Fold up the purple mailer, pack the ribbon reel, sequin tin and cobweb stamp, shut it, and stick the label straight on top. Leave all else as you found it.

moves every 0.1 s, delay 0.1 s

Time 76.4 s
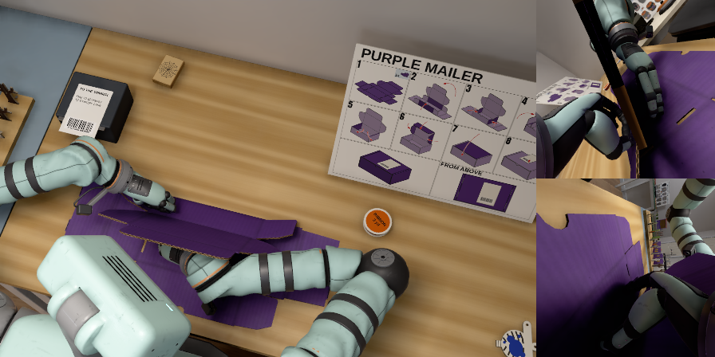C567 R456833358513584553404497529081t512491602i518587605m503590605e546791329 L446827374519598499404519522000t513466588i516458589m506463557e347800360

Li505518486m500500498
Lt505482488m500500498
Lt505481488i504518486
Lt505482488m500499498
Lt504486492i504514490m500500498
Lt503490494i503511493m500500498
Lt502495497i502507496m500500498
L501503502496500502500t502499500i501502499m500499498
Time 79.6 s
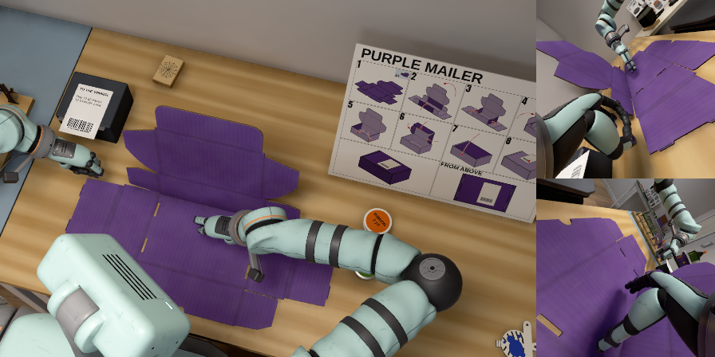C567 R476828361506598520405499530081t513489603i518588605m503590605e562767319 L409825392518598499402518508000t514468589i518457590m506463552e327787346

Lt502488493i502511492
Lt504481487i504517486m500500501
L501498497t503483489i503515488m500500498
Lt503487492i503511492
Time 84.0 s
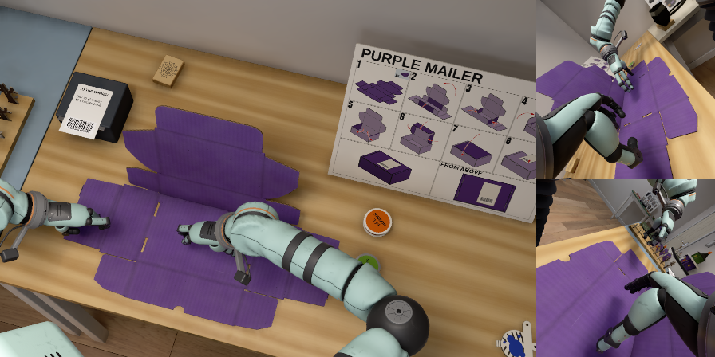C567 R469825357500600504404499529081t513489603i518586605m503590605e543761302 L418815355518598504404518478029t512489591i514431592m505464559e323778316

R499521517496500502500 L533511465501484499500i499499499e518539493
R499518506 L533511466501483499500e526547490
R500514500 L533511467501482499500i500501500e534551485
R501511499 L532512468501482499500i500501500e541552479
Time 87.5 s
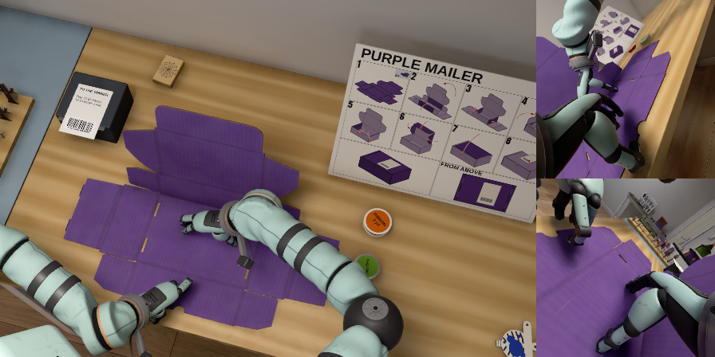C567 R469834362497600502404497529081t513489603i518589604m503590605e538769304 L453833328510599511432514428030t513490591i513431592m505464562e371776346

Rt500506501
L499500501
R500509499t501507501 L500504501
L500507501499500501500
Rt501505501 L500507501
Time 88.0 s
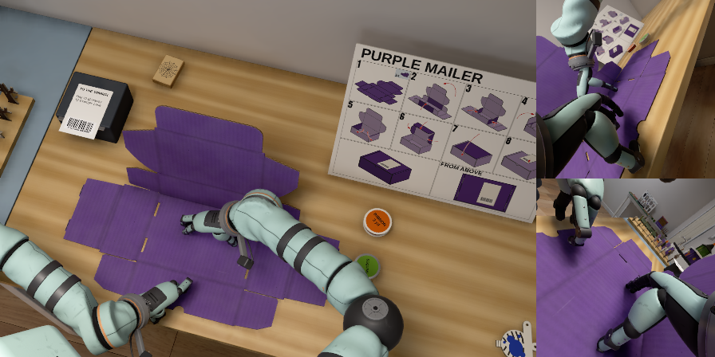C567 R469833362497600502404497529081t513490603i518589604m503591605e538769304 L453834328509599510432514428030t513490591i513431592m505464562e371776346

Rt501504500m499496502 L500506502499500500500
L501502505
Rm499495502 L502500508
L502500510
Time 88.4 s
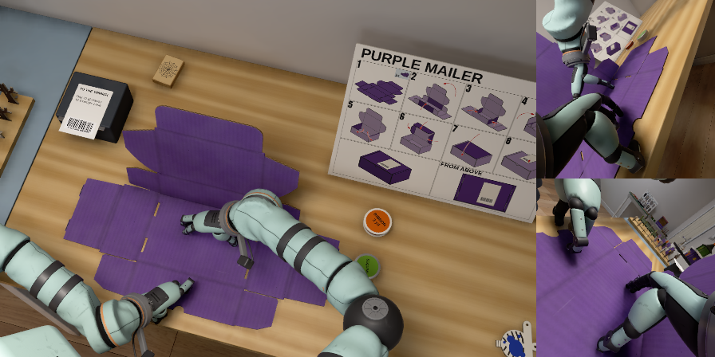C567 R469833362497600502404497529081t513490602i518589604m503591605e538769304 L453836329508599509432512428030t513490591i513431592m505464562e371777346

L501500508
L500500506
Rm499494502 L500501504
Lt497498499e502497501
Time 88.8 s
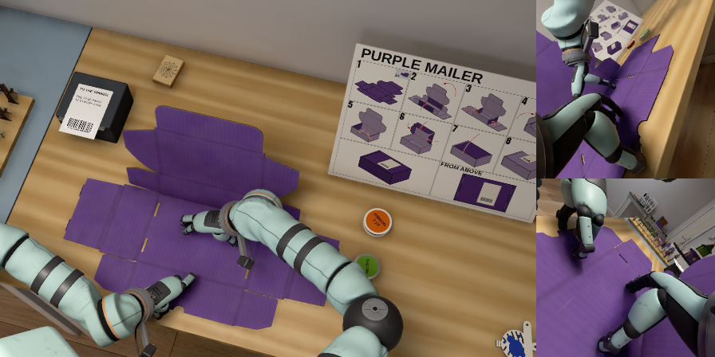C567 R469833361497600502404497529081t512490602i518589604m503591605e538769304 L454836331508599509432512427032t515492591i513431592m505464562e371775346

Lt496497499
Rm499494502
hold
Rm500493502 Lt496496499
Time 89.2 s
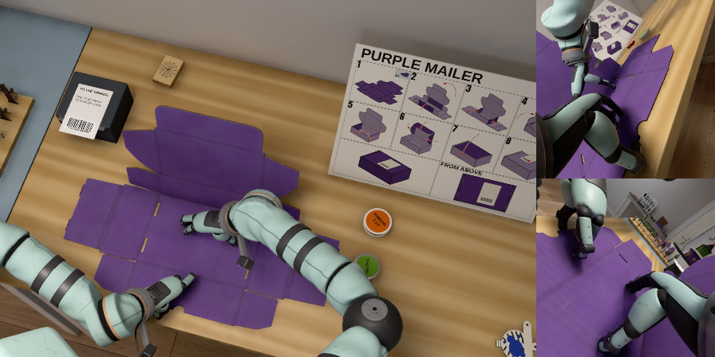C567 R469833361497600502404497529081t512490602i518589604m503591605e538769304 L454836331508599508432512427031t514491591i513431592m505464562e372774346

hold
Lt495496499
Lt495496499
hold
Rm500492502 Lt495496499
hold
Rt502504501 Lt494495499
L501501505t494495498
Rm500492502 L501501506
L501498507502500499500t494495498
Rm501492502 L501494506504501497500
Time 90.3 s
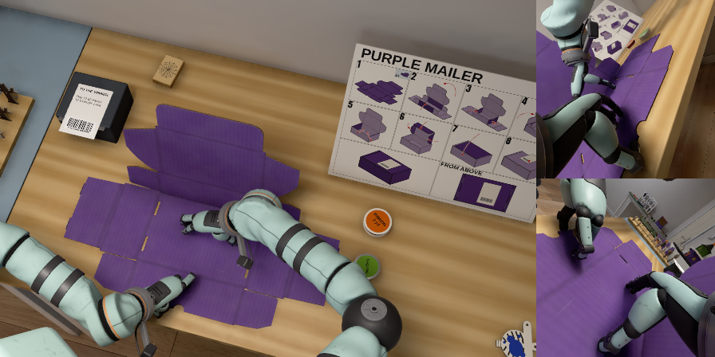C567 R469833362497600502404497529081t512490602i518589604m502590605e538769304 L454836332508599509433512427030t512490591i513431592m505464562e372774346

L501491505506501495500
Rm502493502 L500489505507500494500
Rt503504501 L500487505508500492500t497496498
Rm503494502 L501486505509500492500
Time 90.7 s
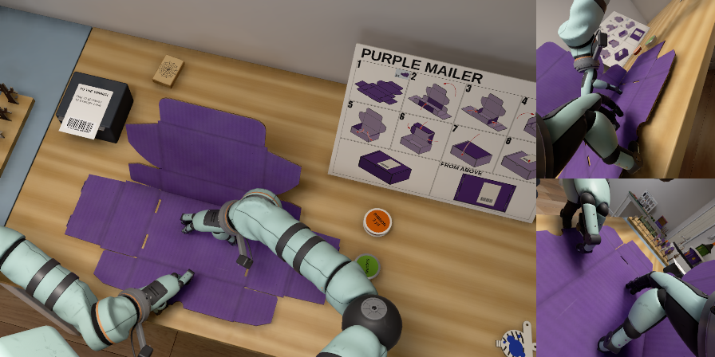C567 R469833362497600502405497530081t512490602i518589604m502589605e538769304 L454832332516597517434523429030t511490591i513431592m505464562e370776346

L501485506509500491500
Rm504494502 L501483508510500491500e492499499
L501483510510500491500t498496498e494497500
L502484511509501492500t498496498
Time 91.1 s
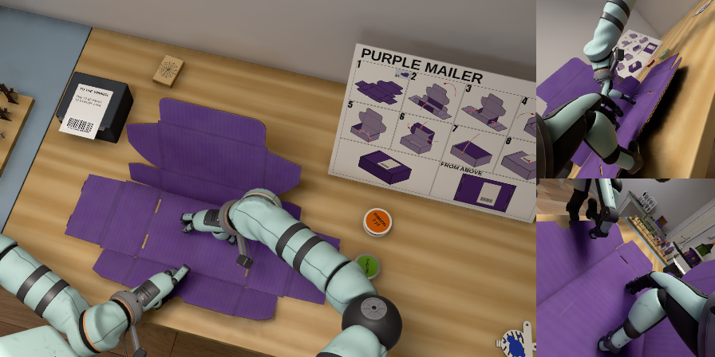C567 R469833362497600502405497530081t512490602i518589604m502589605e538769304 L454826334528591530438541433030t511490591i513431592m505464562e366778344

Rm504494502 L502486513508500494500t498496498
L502488516505499496500
Rt504503501 L500492519501498498500
Rm504494502 L497495521498496501500t499500499
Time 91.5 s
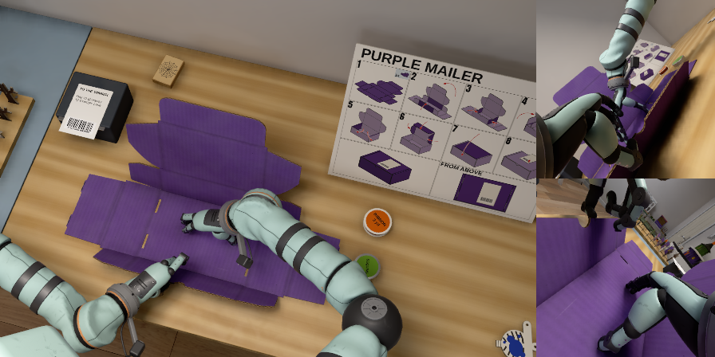C567 R469833362497600502405497530081t513490602i518589604m503589605e538769304 L455820340534586537442551436027t512487590i513431592m505464562e364776344

Rm504494502 L492497521496495504500e495484505
L488499522494494505500t499501500e494481505
L487501523493493506500t499502500e494482504
L487502524491491507500e495483503
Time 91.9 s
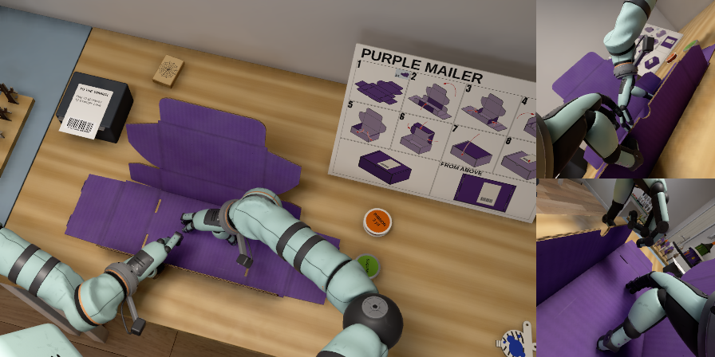C567 R469833362497600502405497530081t513490603i518589604m503589605e538769304 L451820349526591533445542428028t512488590i513431592m505464562e361770346

Rt502503500 L487504524490490507500t499501500e498485503
Rt502504501 L489505523490490507500
Rm504495502 L491507523489490507500t499500499
L493509523488490507500t498500499
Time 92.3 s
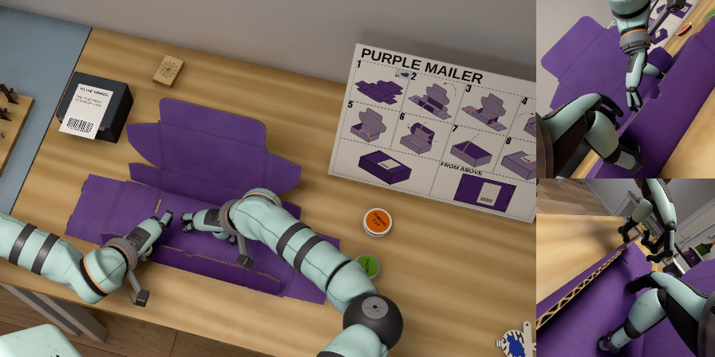C567 R469833362497600502405497530081t513490602i518589604m503589605e538769304 L446823358512597521453524415030t513490591i513431592m505464562e360764347

L496511521489491506500
L498511517491493504500
L499511513493496503500
L500510510495497502500
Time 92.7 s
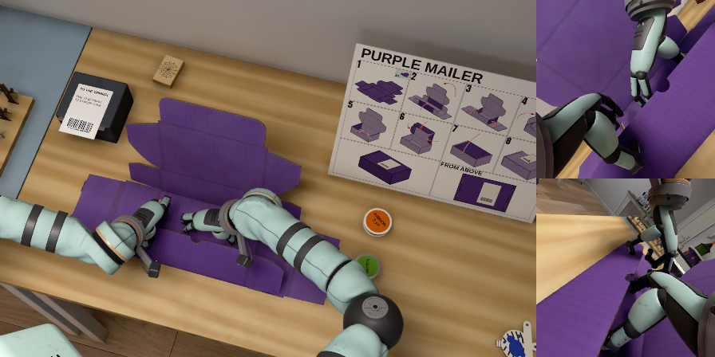C567 R469833362497600502405497530081t513491603i518589604m503590605e538769304 L444828366502600505463506407031t513491591i513431592m505464562e364761349

L499509508
hold
hold
Lt498497499
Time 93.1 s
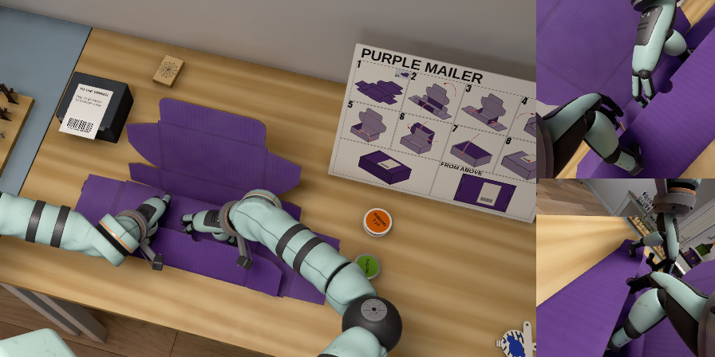C567 R469833362498600502405497530081t511491603i518589604m503590605e538769304 L444828366501600502464503407032t513492591i513431592m505464562e365761349

Rt505503500
Lt498496499
Rm504494501
Lt498495499
Rt505502501
Rt506502501
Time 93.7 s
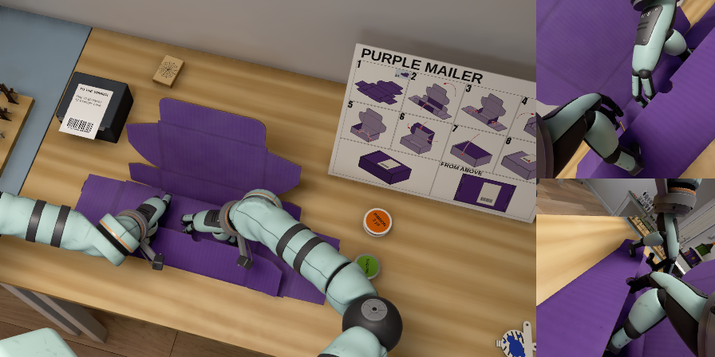C567 R469833362498600502405497530081t512491602i518589604m504590605e538769304 L444828366501600502464502407032t513492591i513431592m505464562e365761349

Lt498495499
hold
Lt498494499
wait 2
Rt507503500 Lt497494498
hold
Rm503494502 Lt497494498
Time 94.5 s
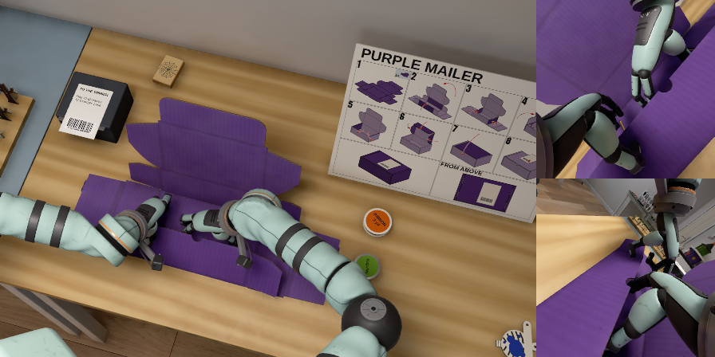C567 R469833362498600502405497530081t513491602i518589604m504590605e538769305 L444828366501600502464502407031t513490591i513431592m505464562e365761349

Lt497494498
hold
hold
hold
hold
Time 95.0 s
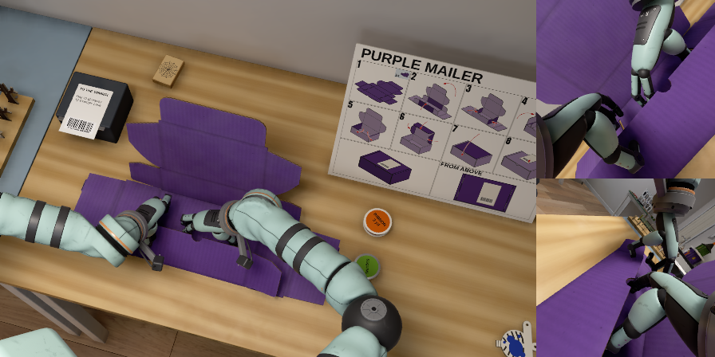C567 R469833362498600502405497530081t513492602i518589604m504590605e538769305 L444828366501600502464503407030t513490590i513431592m505464562e365761349

Rm503493502
Lt498495499
hold
hold
Rm503493502
Rt505502500
hold
Rt504502501
Rt504502501
hold
Rm503493502
hold
hold
hold
hold
hold
Rt503502500
hold
Lt497496499
hold
Rm503493501
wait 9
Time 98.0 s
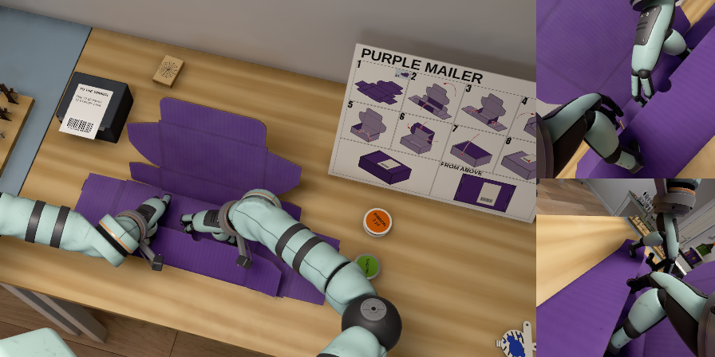C567 R469833362498600502405497530081t513491602i518589604m504590605e538769305 L444828366501600502464503407030t513490591i513431592m505464562e365761349

Rm503493502
hold
hold
Rt503502500
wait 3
L497497497504502499500e496498499
Rm503493503 L495488488508504497500
Rt502503501 L495483481510506496500
L495482475511508495500t499500500
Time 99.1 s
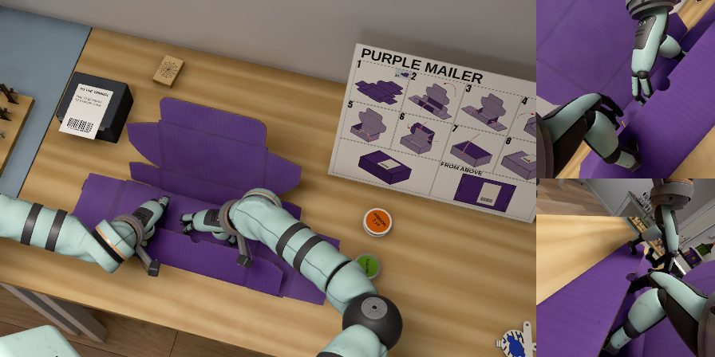C567 R469833362497600502405497530081t515491602i518589604m505589605e538769304 L443826364503600508462508408027t511487590i513431592m505464562e363760349

Rt500503501m500494502 L495484473509510495500t500501500
R500508496 L495486474506512496500t501502501e486496496
R502500496t500503500 L494485477503513498500t502503501
R506492496 L492485480501513500500
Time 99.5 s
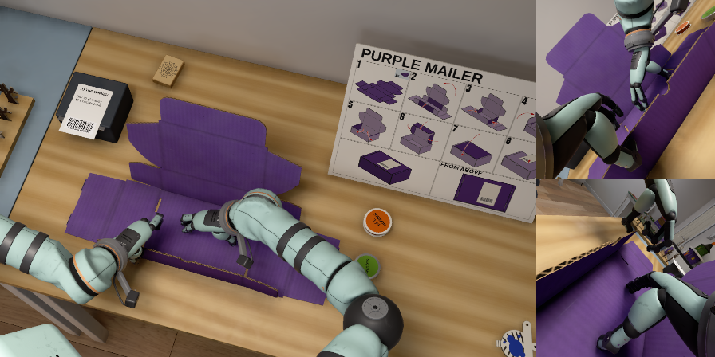C567 R469833362497600502405497530081t514491602i518589604m504589606e538769304 L442819353512597520450523417027t511487590i513431592m505464562e356760347

R518489494t499499501m500495501 L485490486500514501500
R527492492t498497501m499502499 L477496491499517502500t501501500
R523502492t498496501m498505498 L472499494498518502500
R513510495t499498500 L471500496498518502500
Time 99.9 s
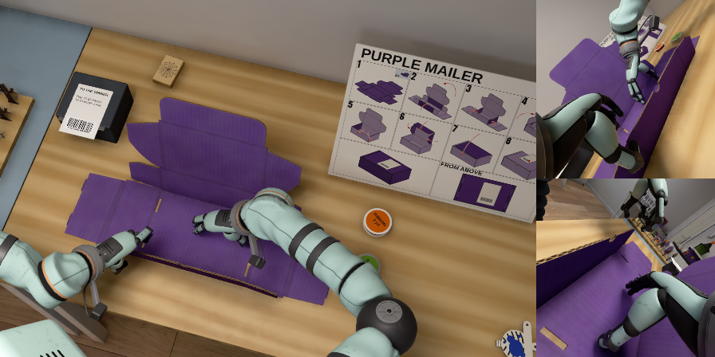C567 R476830360498600501404498530081t514492603i518589604m505584607e544766301 L435815347515597517432523431030t512490591i513431592m505464562e345752343

R506512498m499503499 L471501497498518503500
R502510500 L470502498498518503500
R501509499 L471502498497518503500
Rm499501501e497506501 L472502498497517503500e488472484
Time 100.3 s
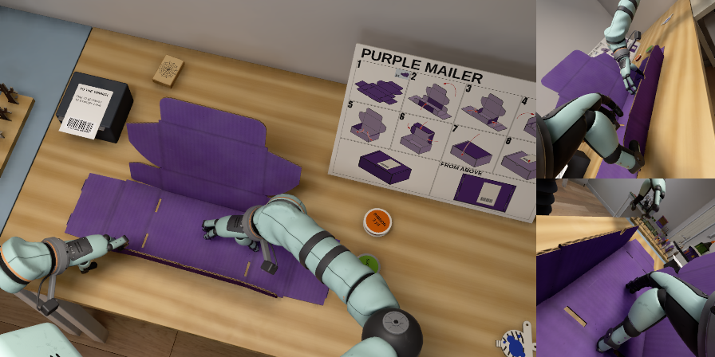C567 R479834359497600501404497529081t513489603i518589604m504589604e545769298 L420816345515598510413518455030t513490591i513431592m505464562e328739330

L472502499498517502500e494470487
L474501499498517502500
L484500500498510502500
L495500501499503501500
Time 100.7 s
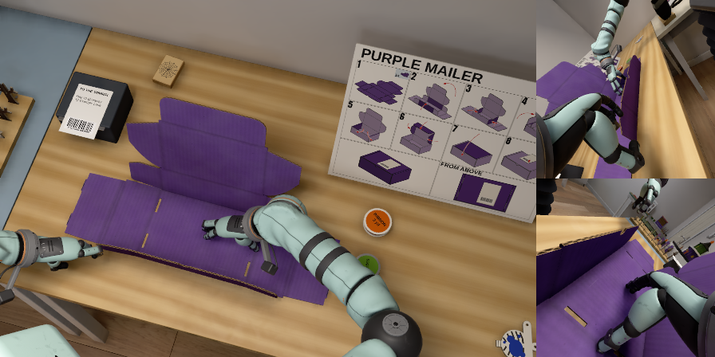C567 R479834359497600501404497529081t513489603i518589604m504589604e545770298 L409816344514599504404515477030t513490591i513431592m505464562e327727326

hold
Rt501501500m498502502
hold
hold
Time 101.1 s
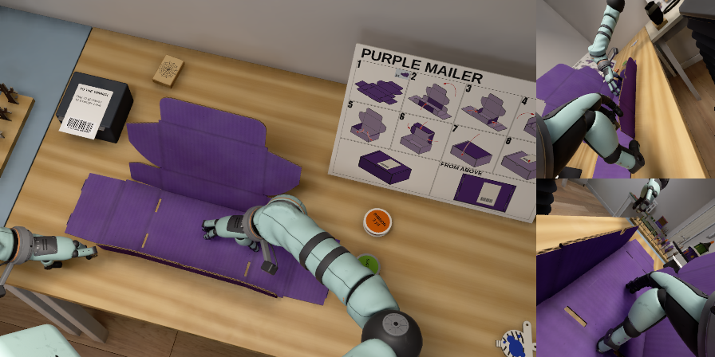C567 R479834359497600502404497529081t513489603i518589604m504589605e545770298 L408816344514599503403514478030t513490591i513431592m505464562e328727326

hold
Rt501502500m498502501 L501499500
hold
Rt501503500
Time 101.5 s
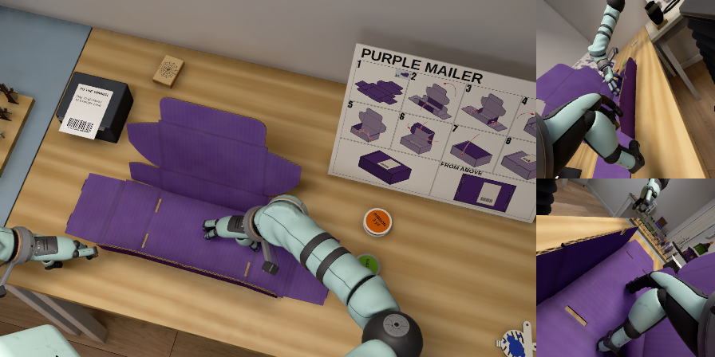C567 R480833359497600502404497529081t513489602i518589604m504590605e545770298 L409816344514599503403514478030t513490591i513431592m505464562e328727326

Rt501505501
Rm497502501
Rt502506501
hold
Rt502505501
hold
Rt502504501m497500501
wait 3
Rt502504501
hold
Rm497500500
hold
hold
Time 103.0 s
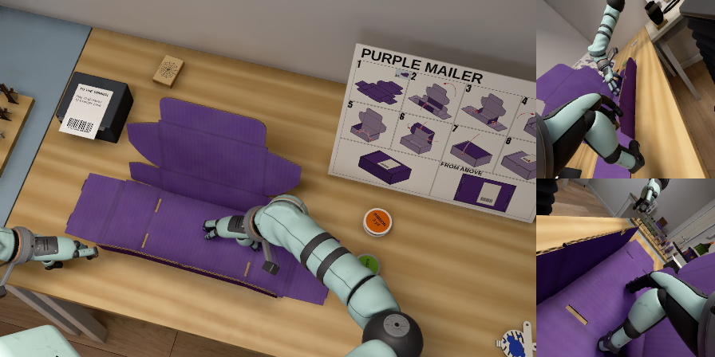C567 R480833359497600502404497529081t513490602i518589604m504590605e545770298 L409816343514599503403514478030t513490591i513431592m505464562e328727327

Rm497500501
hold
hold
hold
hold
Rm497499502
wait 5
Rm496499501
hold
hold
hold
Rm497499501
hold
hold
Lt510495502i500494502m500500504
Lt531480502i501479505m499492525
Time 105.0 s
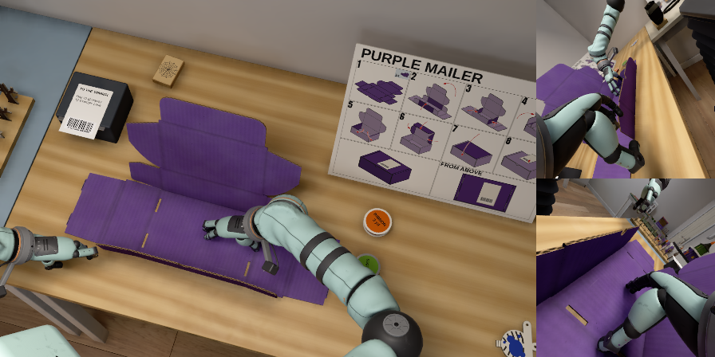C567 R480833359497600501404497529081t513490602i518589604m503590605e545770298 L409816343514599503403514478030t513490591i513431592m505464562e328727327

Lt544461493i503463500m497458543
Lt537447480i506460491m498420528
Lt512443471i507473489m500419503
Lt492455473i507486491m500447484
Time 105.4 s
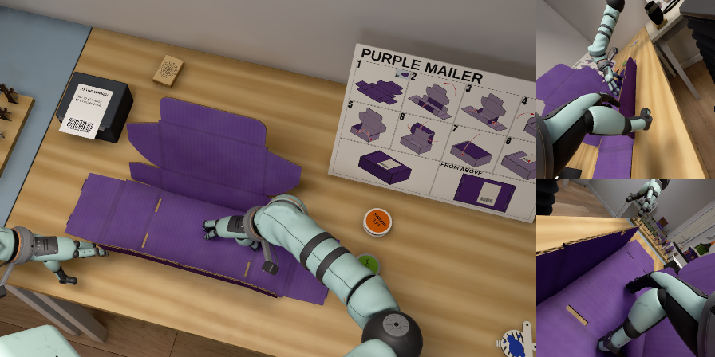C567 R480833359497600501404497529081t513490602i518589604m503590605e545770298 L409816343514599503403514478036t561449583i517391591m503409607e328727327

Lt490476483i504495495m501481487
Lt492491494i502500500m500501500
Lt495504507i502509508m500539515
Rm497498501 Lt490511515i502515512m501579499
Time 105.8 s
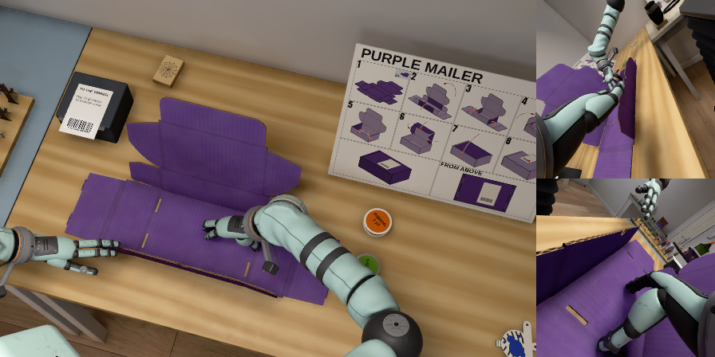C567 R480833359497600501404497529081t513490602i518589604m503590605e545770298 L409816343514599503403514478023t553415561i522383585m504377591e328727327

Lt482516516i502518513m501581466
Rt503504501 Lt480515510m500551452
Rm497498502 Lt485509504m500516464
Lt492503500i500506503
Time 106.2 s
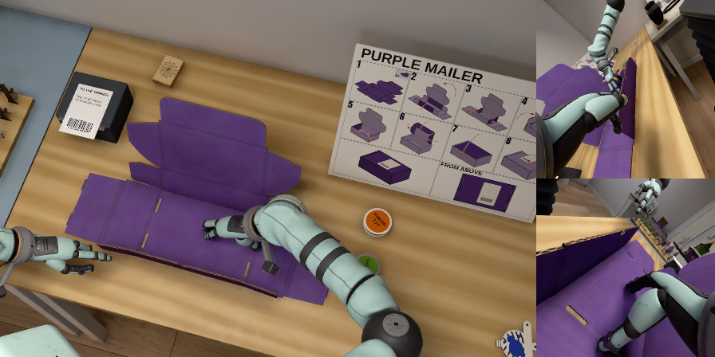C567 R480833359497600501404497529081t513490602i518589604m503590605e545770298 L409816343514599503403514478000t535429578i524401598m504465571e328727326

Lt497502501i500506503m500500494
Lm500499495
Lt500502501i500502501
Lm500500498
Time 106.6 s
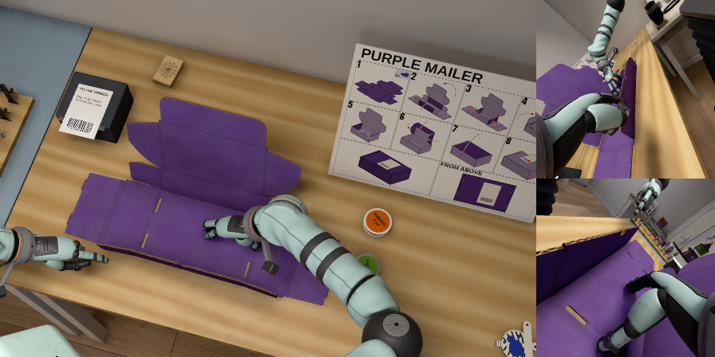C567 R480833359497600502404497529081t513490602i518589604m503590605e545770298 L409816343514599503403514478000t527433579i524408602m504466555e328727326

hold
hold
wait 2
L500502500500499500500
L499511497501494499500
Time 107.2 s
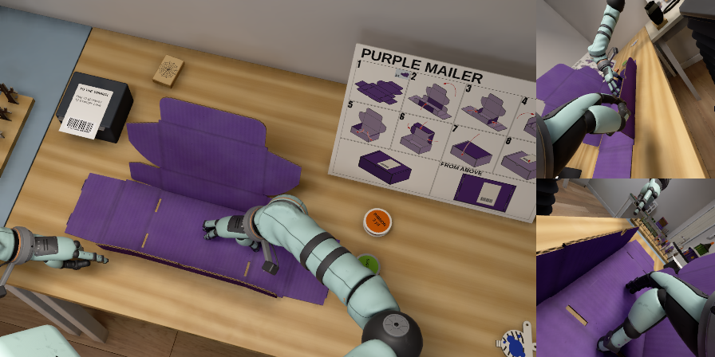C567 R480833359497600502404497529081t513490602i518589604m503590605e545770298 L409817343513599503404514478000t528435580i524408602m504466554e327728326

L496521495503488498500
L494526495504484497500e480547485
L494528495505483497500e485543487
L495523500504485497500e491534490
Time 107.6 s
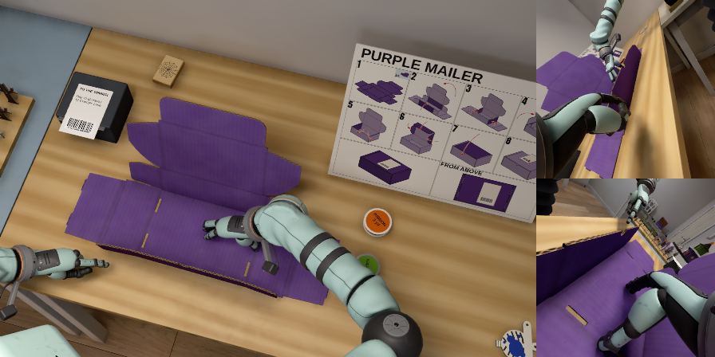C567 R480833359497600502404497529081t513490602i518589604m503590605e545770298 L407826342515598510410518461000t528435580i524408602m504466554e321742323

L495516507503490498500
Rm498499501 L496508515
L498500523499502500500
L502496527497507501500
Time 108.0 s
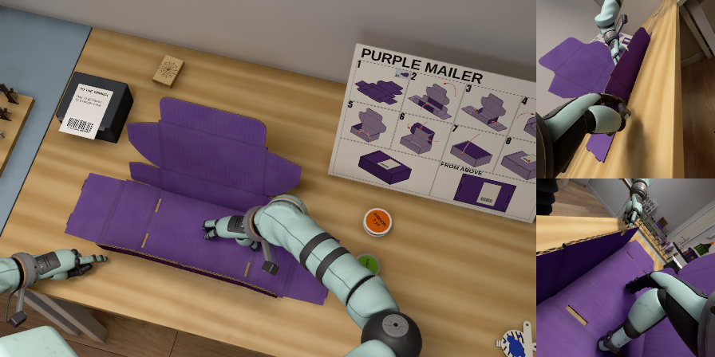C567 R480833359497600502404497529081t513490603i518589604m503590605e545770298 L405832346516598515415521452000t528435580i524408602m504466554e319752320

L506494527497509502500
L509494526496511502500
L512494525496513501500
L515494524498515501500
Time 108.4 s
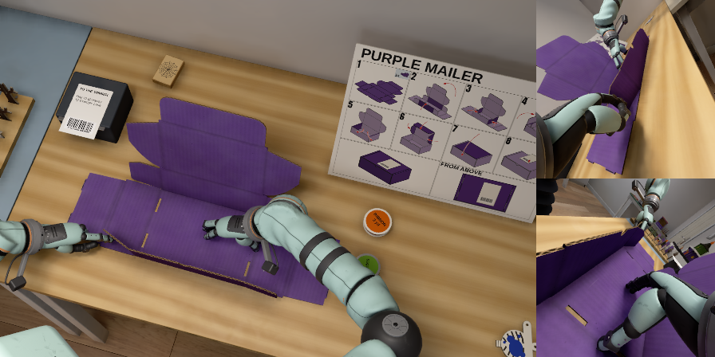C567 R480833359497600502404497529081t513490603i518589604m504590605e545769298 L408831358515599507408517465000t528435580i525409602m504466554e326745329

L518495521499516501500
Rt502504500m497499501 L521498517499516501500
L522500514499516501500i499498499
L523501510498517501500
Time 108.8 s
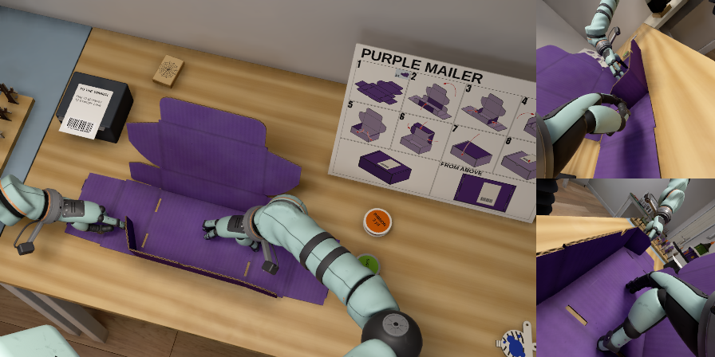C567 R480833359497600502404497529081t513490602i518589604m504590605e545769298 L416830366515599501402515488000t528435580i524409602m504466554e342736341

L524502506497518500500
L524505502497517500500i500498499
Rm497498501 L524508499497517500500i501498499
L522509494497516500500
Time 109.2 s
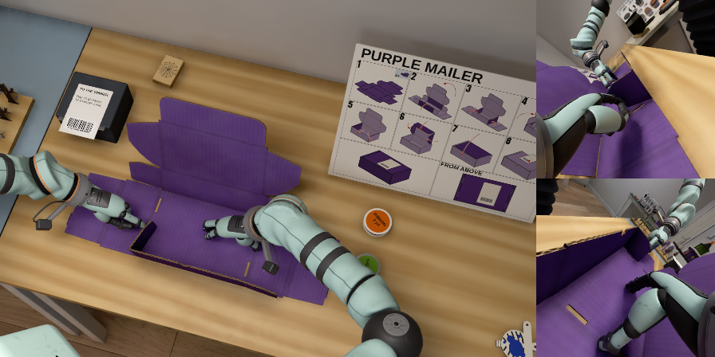C567 R480833359497600501404497529081t513490602i518589604m504590605e545769298 L427831368514599493402515515000t528435580i523408602m504466554e358737348

Rt501503501 L519509489497514500500
L514508487498511500500i501499500
L510507487498508500500
Rt501504501m497498502 L506504491499505500500
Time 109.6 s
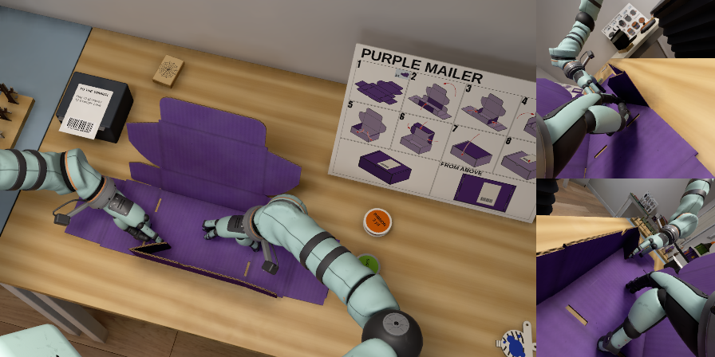C567 R480833359497600501404497529081t513490602i518589604m503590605e545769298 L435836362512598485408517535000t528435580i524407601m504466554e371742351

L502501497
hold
hold
Li501500500
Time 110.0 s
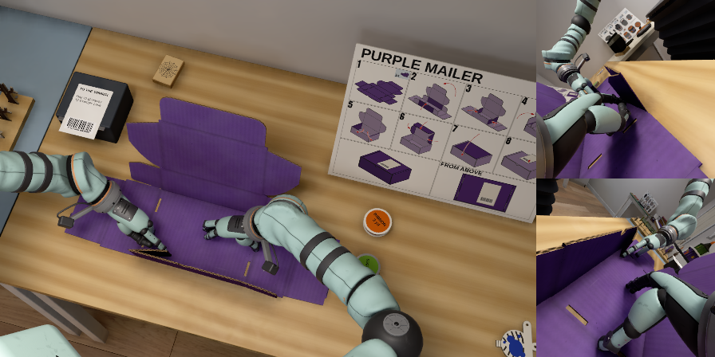C567 R480833359497600501404497529081t513490602i518589604m503590605e545769298 L436836361512598485408517536000t528435580i524407602m504466554e372742351

Rm497497501
Li500501500
hold
Li500501501
Rm497497502
hold
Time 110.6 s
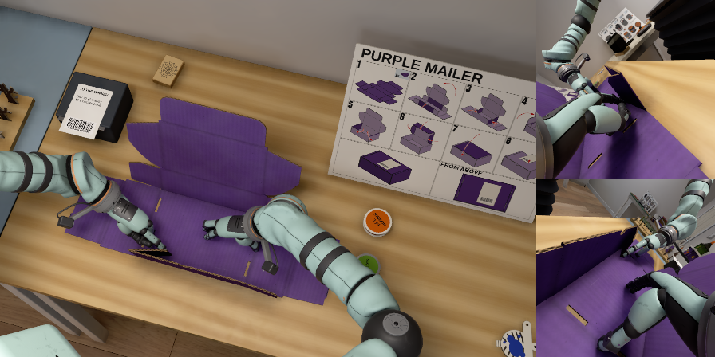C567 R480833359498600501404497529081t513490602i518589604m503590605e545769298 L435836361512598485408517536000t528435580i524408602m504466554e372742351

Li501499500
Li501501500
hold
Li500502500
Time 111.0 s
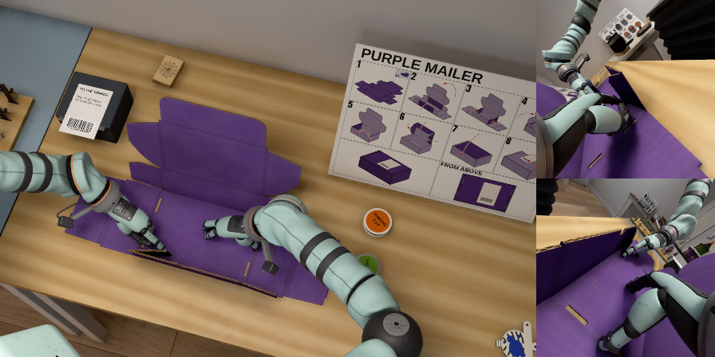C567 R480833359497600501404497529081t513490602i518589604m503590605e545769298 L436836361512598485408516536000t528435580i524408603m504466554e372742351

Rm498497502 Li500499499
hold
hold
Li500498499e497505500
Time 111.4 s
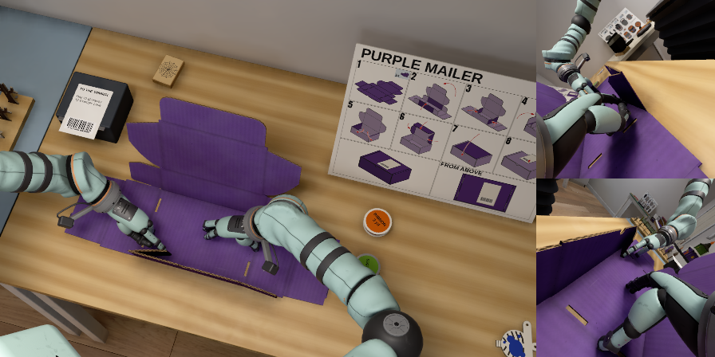C567 R480833359497600502404497529081t513490602i518589604m503590605e545769298 L436836361512598485408516536000t528435580i524409602m504466554e372742351

Le488512499
L500500500499500500500e481519497
Rm497496501 Le479524496
Le479525494
